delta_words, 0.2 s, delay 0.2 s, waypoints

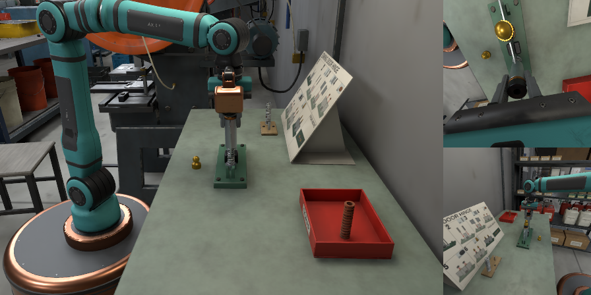R 16 338 890, 0 100 0, 100 0 -5, 32. Camera 498, -1 42 91, 100 2 0

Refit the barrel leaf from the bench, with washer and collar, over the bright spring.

R down 15 tipaway 0 close 32
